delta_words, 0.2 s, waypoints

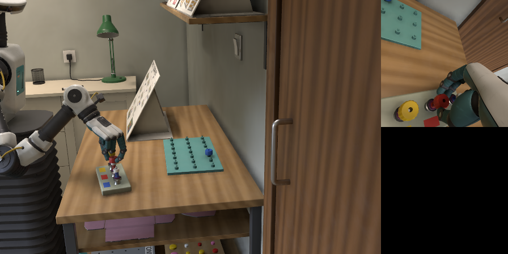R -263 509 1303, 0 100 0, 92 0 -38, 19, tips 9 29 123, 24 62 125, 7 65 126, -10 42 56, -22 42 51. Base. Camera 594, -1 30 95, 100 3 0

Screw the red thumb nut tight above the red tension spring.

R left 1 up 1 near 1 tipaway 0 close 15t507509498i499496499m499494498r500501499l500500500 B500500500
